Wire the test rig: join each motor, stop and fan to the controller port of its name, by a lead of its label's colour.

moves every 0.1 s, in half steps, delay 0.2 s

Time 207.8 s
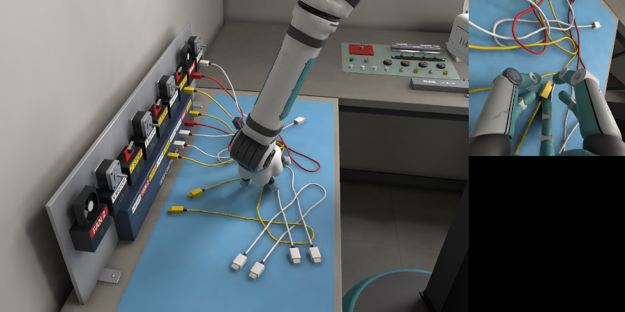C536 R517664464512572569589522461042t500471647i528491646m517524647r484523647l473491646e557529433

R506506505t500509500i492502500m495493500r504494501l507503501
R504506500t500511500i490503500m494491500r505493501l509504501
R502506500t500506500i489504500m493491500r505492501l508504501
R502506500t500506500i495502500m497496500r497501500l497501500
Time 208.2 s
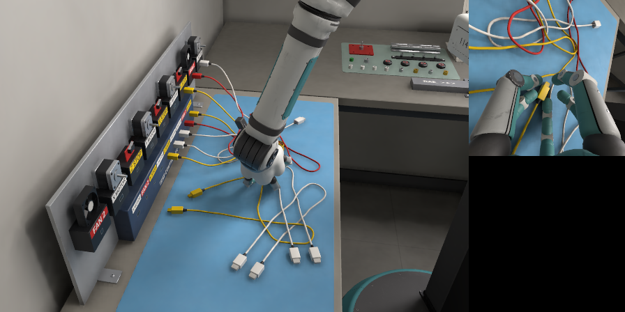C536 R519665465512572568589522461032t500476647i524492647m515520647r487519646l478491646e556529433

R502504500i495502499m497496499
R502504500t500507496i493502495m495493495r503490495l509507495
R502504498t500513492i483506489m489485489r510481490l520510490
R502504498t500519487i475508481m484478481r515473481l528514481
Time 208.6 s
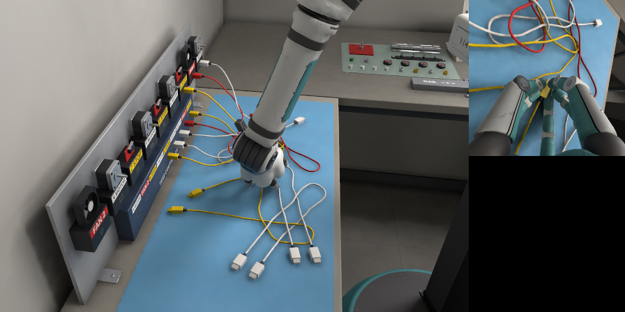C536 R518666465513572568589522461017t500485647i515495646m509513647r492517645l484491645e556530433

Rt500517488i477508481m486480481r514472478l528515478
R502496502i478507483r513473479
R502490502m486481482
R502482502
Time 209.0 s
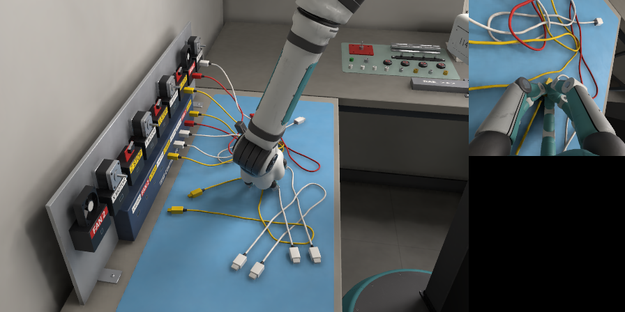C536 R519666464513572569589522461005t500492643i509497642m506507643r497513645l489491645e556531432

R502474502
R502472502
R502472502
R502482502
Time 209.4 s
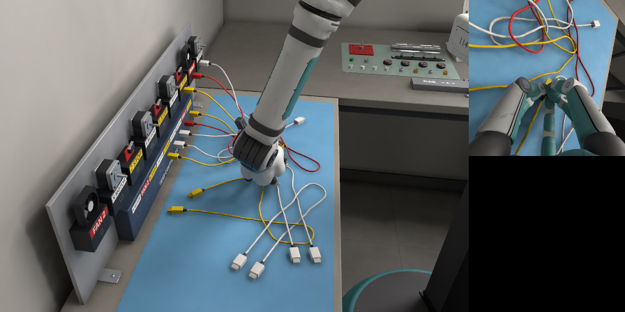C536 R519663464512572568590522461004t500492643i508497642m505507643r497513645l489491645e557528433

hold
R502498502
hold
hold
